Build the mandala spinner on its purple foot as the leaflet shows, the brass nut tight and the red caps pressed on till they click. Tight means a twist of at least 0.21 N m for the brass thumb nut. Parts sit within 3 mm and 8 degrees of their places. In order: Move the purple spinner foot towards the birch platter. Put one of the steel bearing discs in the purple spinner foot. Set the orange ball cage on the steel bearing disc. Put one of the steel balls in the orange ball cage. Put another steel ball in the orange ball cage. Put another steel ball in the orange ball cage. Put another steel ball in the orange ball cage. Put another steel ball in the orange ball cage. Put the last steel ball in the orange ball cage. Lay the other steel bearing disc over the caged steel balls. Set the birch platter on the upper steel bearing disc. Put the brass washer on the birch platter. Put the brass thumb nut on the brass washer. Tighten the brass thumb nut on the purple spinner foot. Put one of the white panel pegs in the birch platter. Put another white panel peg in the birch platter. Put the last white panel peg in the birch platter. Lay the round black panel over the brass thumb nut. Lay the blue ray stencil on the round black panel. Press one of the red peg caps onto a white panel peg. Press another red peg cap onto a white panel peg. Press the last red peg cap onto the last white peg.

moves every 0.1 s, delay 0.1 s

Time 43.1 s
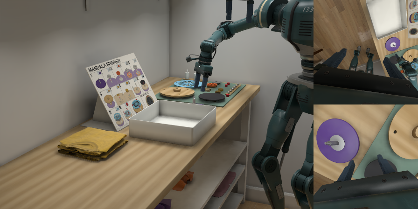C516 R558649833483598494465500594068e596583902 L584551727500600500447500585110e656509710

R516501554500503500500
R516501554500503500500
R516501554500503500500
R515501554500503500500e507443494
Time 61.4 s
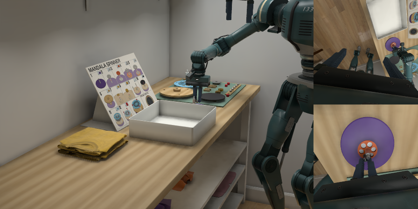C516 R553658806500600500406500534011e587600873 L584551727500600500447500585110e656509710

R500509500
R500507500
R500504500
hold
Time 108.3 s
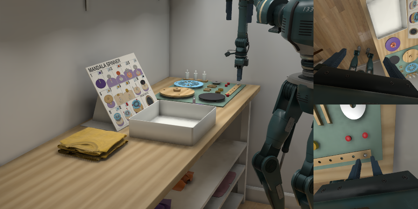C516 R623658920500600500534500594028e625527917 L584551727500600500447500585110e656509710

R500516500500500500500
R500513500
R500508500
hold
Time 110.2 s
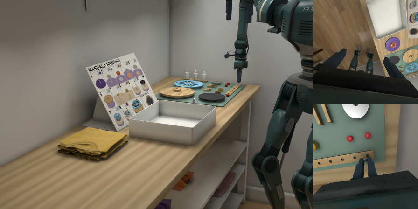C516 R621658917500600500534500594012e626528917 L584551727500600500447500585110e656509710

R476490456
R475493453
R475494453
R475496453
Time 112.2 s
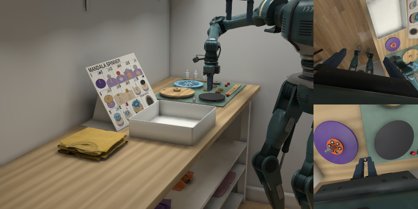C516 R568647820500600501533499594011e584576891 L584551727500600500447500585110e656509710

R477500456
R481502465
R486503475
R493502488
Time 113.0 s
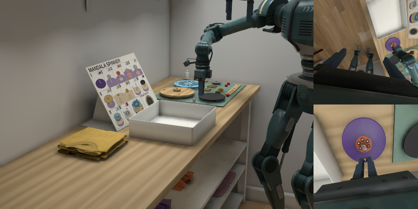C516 R557647798500600500533500594011e575582870 L584551727500600500447500585110e656509710

R499501501
R497502502
R496504502
R496507502
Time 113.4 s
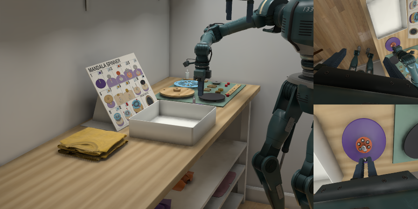C516 R556648799500600500533500594011e575582871 L584551727500600500447500585110e656509710

R496512502
R497516501
R498520501
R498522501
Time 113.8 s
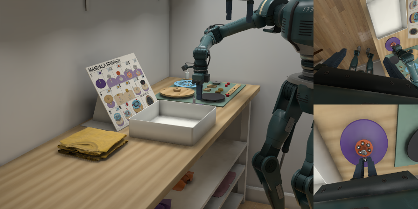C516 R555653799500600500533500594011e576584870 L584551727500600500447500585110e656509710

R499517500
R500509499
R500505500
R500505501
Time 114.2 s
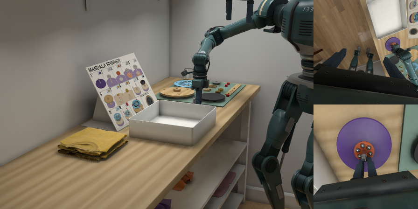C516 R554660799500600500533500594011e577587869 L584551727500600500447500585110e656509710

hold
R500501500
R500501500
hold
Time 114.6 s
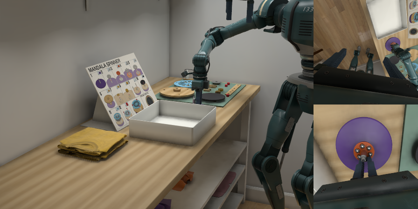C516 R554660799500600500533500594011e577587869 L584551727500600500447500585110e656509710

R500501500500501499510
R500501500500501499507
R500501500500500500500
hold
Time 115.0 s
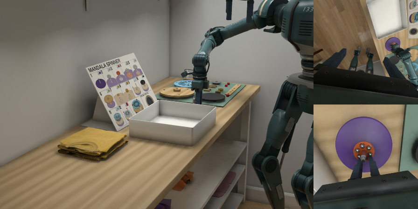C516 R554661799500600500534500594018e577587869 L584551727500600500447500585110e656509710

hold
hold
hold
R501486499
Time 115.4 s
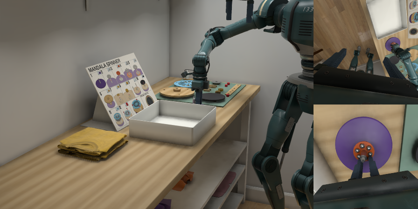C516 R554661799500600500533500594018e577587869 L584551727500600500447500585110e656509710

R503472499
R505466504500501500500
R507470511501503500500
R510480528501506501500
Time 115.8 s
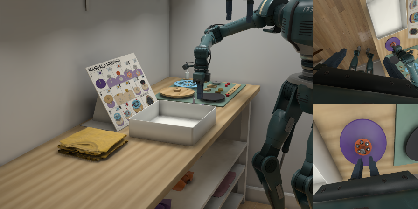C516 R556650801500600500535500594018e576584871 L584551727500600500447500585110e656509710

R512488542501508501500
R514495552501508501500
R515498554501509501500
R514501554502509501500
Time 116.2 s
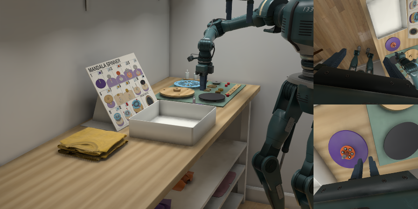C516 R561645819498600502545499589018e581578887 L584551727500600500447500585110e656509710

R514502555502509501500
R514503555502509501500
R514502555501509502500
R514503555501509502500
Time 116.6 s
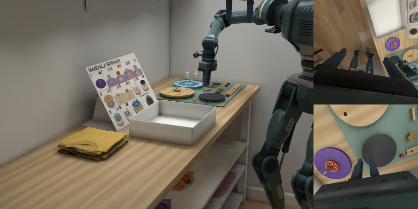C516 R567646842496600504557498582018e593567904 L584551727500600500447500585110e656509710

R514503555502509501500
R514503555502508501500
R514503555501508501500
R514503555501509501500e529470511
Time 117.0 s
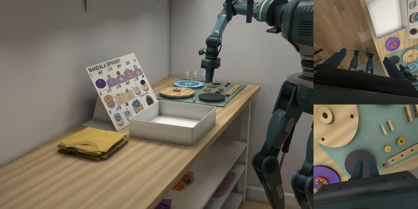C516 R573647866495600507567498574018e605551914 L584551727500600500447500585110e656509710

R514503555502509502500
R514503555502509502500
R514503556502509501500
R514502555501509501500
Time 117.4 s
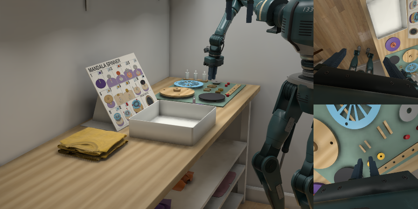C516 R579649889494599510577499564018e617538918 L584551727500600500447500585110e656509710

R515502554501508501500
R515503555502509501500
R514503555502509502500
R514504554501509502500
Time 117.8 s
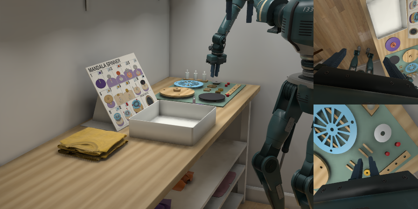C516 R585650909494599512584499555018e624530918 L584551727500600500447500585110e656509710

R515505552501508501500
R512505542501507501500
R508504530501505501500
R504503516
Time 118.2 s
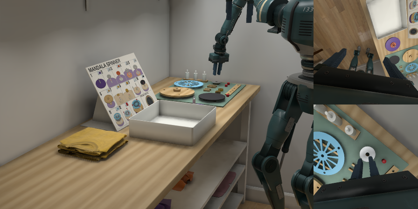C516 R590652931493599514590500544018e625529918 L584551727500600500447500585110e656509710

hold
hold
hold
hold
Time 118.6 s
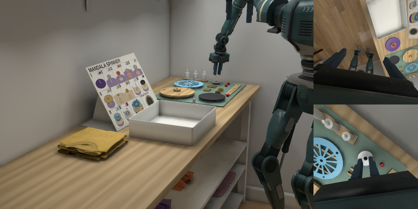C516 R591652935493599515590500543018e625530918 L584551727500600500447500585110e656509710

hold
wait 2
R500500499500500500540
R500500499500500500540
R499500500500500500540
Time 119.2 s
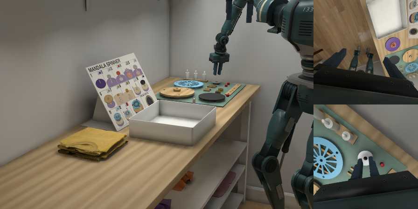C516 R591652935493599515590500543018e625529918 L584551727500600500447500585110e656509710

R499500500500501500540
R500500500500500500540
R501500500500500500500
hold
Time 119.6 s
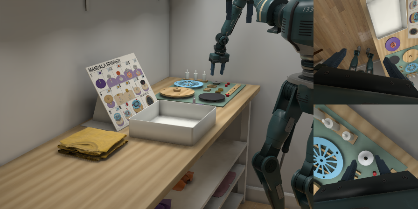C516 R591652934493599515590500543059e625530918 L584551727500600500447500585110e656509710

R500500500
hold
hold
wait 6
R499505499
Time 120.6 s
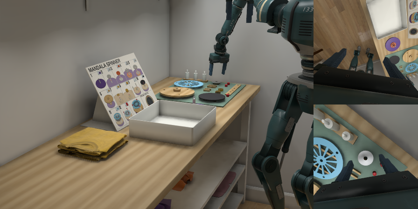C516 R591652934493599515591500542076e625529918 L584551727500600500447500585110e656509710

R499512499
R498518498
R498521498
R499520498
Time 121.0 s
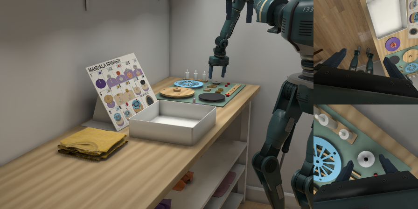C516 R591658934493599515591500542076e622533918 L584551727500600500447500585110e656509710

R499516500
R500510500
R500504500
hold
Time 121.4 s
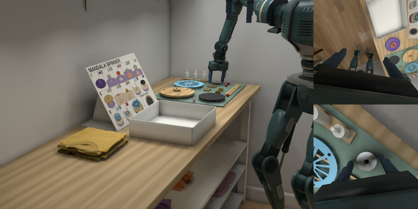C516 R591664933493599515591500542076e617538918 L584551727500600500447500585110e656509710

hold
R500500500501499500460
R500500500501500500460
R500500500500500500460
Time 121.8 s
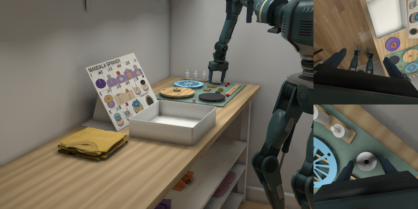C516 R591664933493599516590500543074e617538918 L584551727500600500447500585110e656509710

R500500500500500500460
R499500500500500500460
R499500499500500500490
R499500499499500500490e504501502
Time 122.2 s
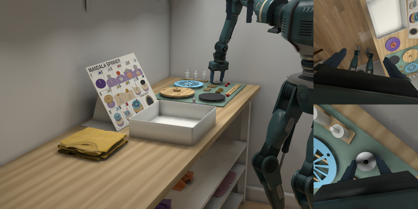C516 R591664934493598516591499542056e617538918 L584551727500600500447500585110e656509710

R499500499499500500490e504501502
R498500500500500501500
hold
hold
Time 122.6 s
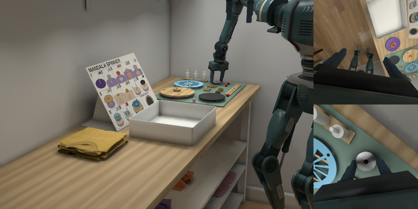C516 R591664934493599516591500542055e618539918 L584551727500600500447500585110e656509710

hold
hold
R498489498
R497479493
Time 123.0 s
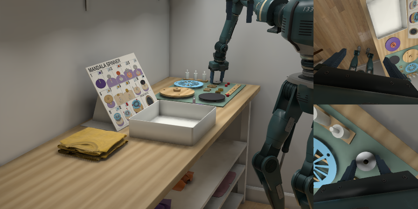C516 R591664934493599516591499542055e618539918 L584551727500600500447500585110e656509710

R494476480
R491480465
R487485454
R486490449
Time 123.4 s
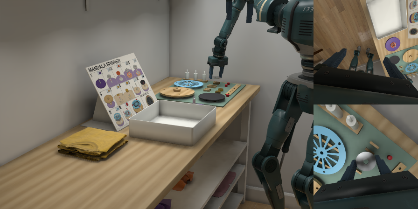C516 R588655923493598516590500543055e623532918 L584551727500600500447500585110e656509710

R485493447
R485495447
R485496447
R485496447
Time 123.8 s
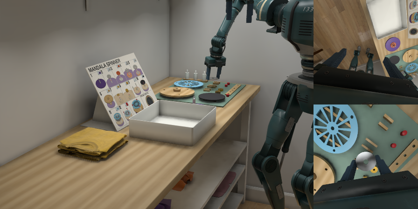C516 R581652900493598516590500543055e621535919 L584551727500600500447500585110e656509710

R485496446
R486496446
R486497447
R485497447
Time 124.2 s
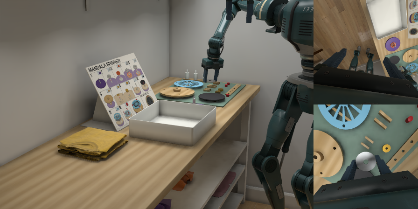C516 R575650878493598516590500543055e612545917 L584551727500600500447500585110e656509710

R485496446499501500500
R485496447
R485496447
R486496447
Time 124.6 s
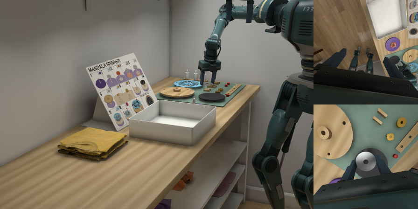C516 R569648855493599515591500542055e600559911 L584551727500600500447500585110e656509710

R486496446
R486497448e470524462
R485496447
R485496447
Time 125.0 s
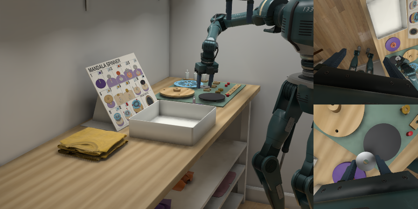C516 R563647833493598516591500542055e586571896 L584551727500600500447500585110e656509710

R486497446
R486498447
R486499448
R486500450
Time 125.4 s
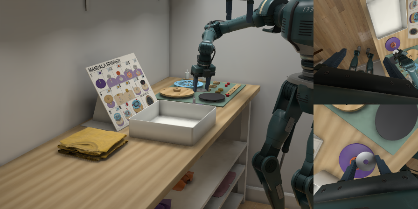C516 R557646813493598516591500542055e577579877 L584551727500600500447500585110e656509710

R489501459
R492502471
R496502486
hold
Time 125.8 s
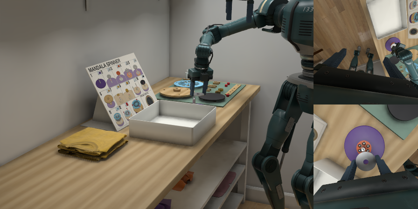C516 R552646795493598516591500542055e573583859 L584551727500600500447500585110e656509710

R500500500
hold
R500500501
R497501507
R493501514
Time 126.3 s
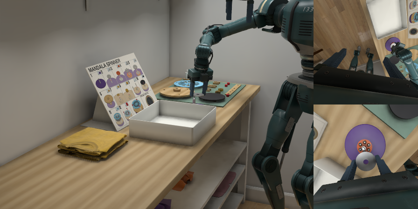C516 R552647794492598516590500543055e573583859 L584551727500600500447500585110e656509710

R492502516
R492504515
R495507511
R496509508
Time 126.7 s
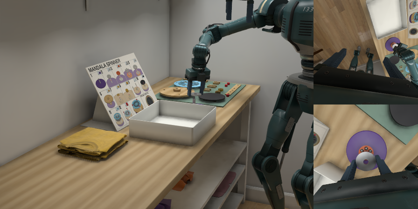C516 R549648800492598515590500543055e573582863 L584551727500600500447500585110e656509710

R498511503
R499511501
R500512500
R500514500
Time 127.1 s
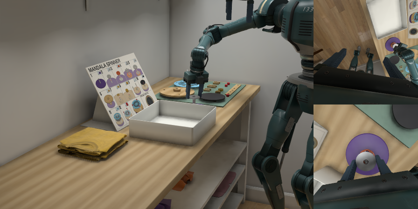C516 R548652802492598516590500543055e574584864 L584551727500600500447500585110e656509710

R500515500
R500521500
R500524501
R499516500500500500500
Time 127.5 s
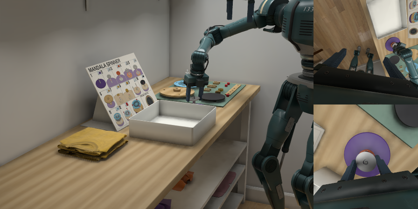C516 R548657802493598516590500543055e575586863 L585551727500600500447500585110e656509710

R499505500
hold
hold
R498500501500500500513
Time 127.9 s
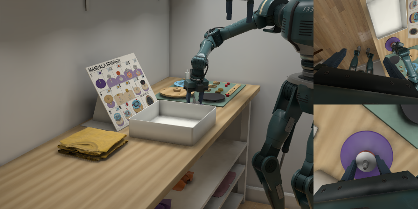C516 R548661802493598516590500543055e575587862 L584551727500600500447500585110e656509710

hold
R499500500
hold
hold
hold
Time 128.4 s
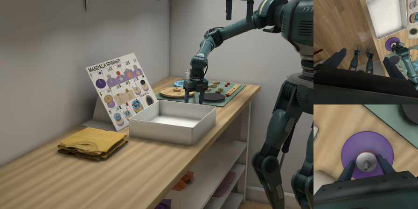C516 R548661802493598516591500542068e575587862 L584551727500600500447500585110e656509710

R500488500500500500494
R500476502500501500500e496487507
R497472514500505500500
R494477528500508500500
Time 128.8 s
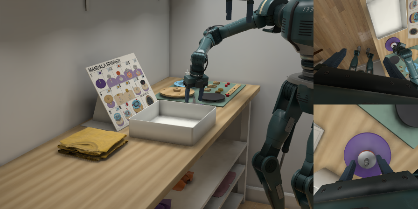C516 R548655803493599516591500542062e574585864 L584551727500600500447500585110e656509710

R490485541500510500500
R488492549500510499500
R487496552500511499500
R486498553500511500500
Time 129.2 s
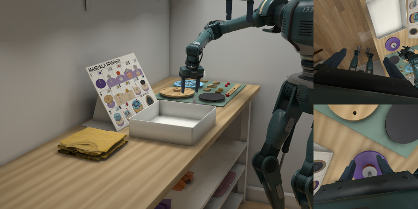C516 R543649821495599516596500528062e576579876 L584551727500600500447500585110e656509710

R486498553500511500500
R487499554500511500500
R487499552500511500500
R487499553500511500500
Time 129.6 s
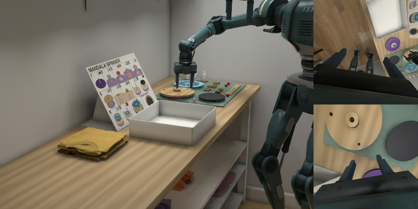C516 R537648843498599517599500512062e582574890 L584551727500600500447500585110e656509710

R487499553500511500500
R487500550500510500500
R490503540500509500500
R493505527500506500500
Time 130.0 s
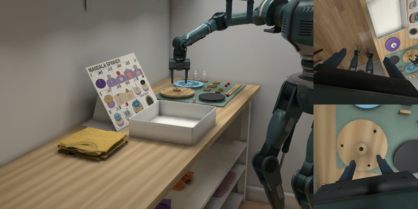C516 R532648865501599517600500496062e588570898 L584551727500600500447500585110e656509710

R496504515500503500500
hold
hold
hold
R500509501501500500500
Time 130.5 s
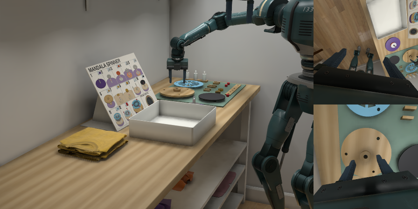C516 R530650870502599516600500492062e589569899 L584551727500600500447500585110e656509710

R499518501
R499522501
R499519501501500501500
R500516500
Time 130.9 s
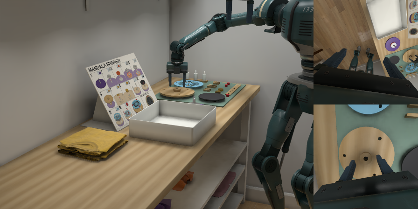C516 R530654870502598517600500492062e588572898 L584551727500600500447500585110e656509710

R500513500
R500508500
hold
hold
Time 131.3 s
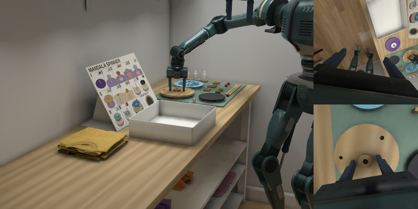C516 R530661871501598518600500492062e587574896 L584551727500600500447500585110e656509710

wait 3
R499500501
hold
R500500500
hold
hold
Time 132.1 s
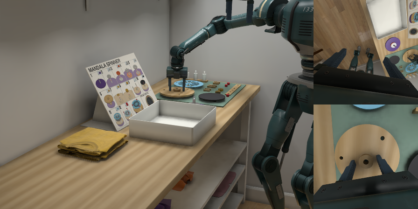C516 R530661871501598518600500492062e587574896 L584551727500600500447500585110e656509710

R500500500500500500460
R500500500500500500460
R500500500500500500460
R500500500500500500460
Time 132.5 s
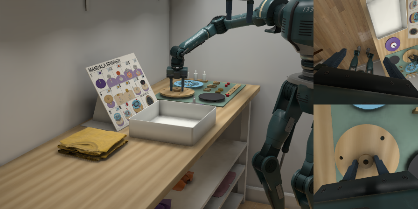C516 R530661871501598518600500492044e587574896 L584551727500600500447500585110e656509710

R500500500500500500460
hold
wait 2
R500488500
R501475497500498500500e501486506
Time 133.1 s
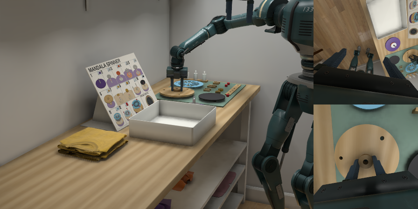C516 R530661871501598518600500492038e587574896 L584551727500600500447500585110e656509710

R503470485500495500500
R508474471500492500500
R511481458500491500500
R512486451500490500500
